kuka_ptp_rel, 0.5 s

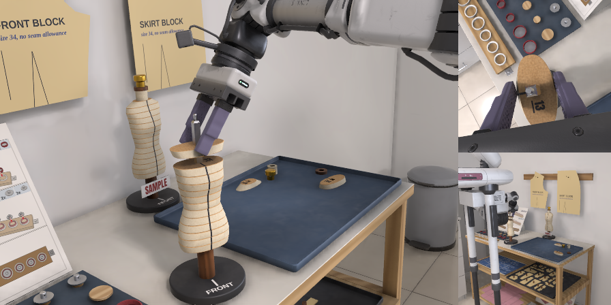R joints -100 102 84 112 110 92 -91, 597 423 1013, 11 53 -84, 98 -20 0, 47. Torso joints 629. Base. Camera 25 830 1213, 74 -61 -30, -65 -76 -5

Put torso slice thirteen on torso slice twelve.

PTP_REL {A1 0.05, A2 -0.85, A3 1.37, A4 0.42, A5 1.31, A6 -0.68, A7 -0.68}
GRIP(65.7)
